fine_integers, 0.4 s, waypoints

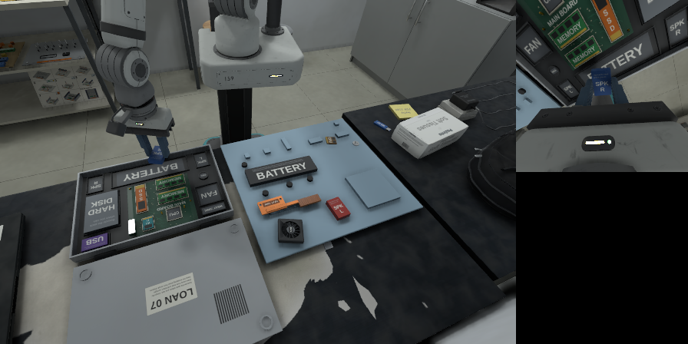R 452 -251 73, 0 1 -100, -26 -97 -1, 33. Base. Camera 942 -93 536, -64 13 -76, 17 99 3
45227,-25108,7313,-31053,4142,-17,3260,0,0,0

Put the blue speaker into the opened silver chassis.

47688,-37130,7066,-31342,-2043,-38,2199,1,0,-6
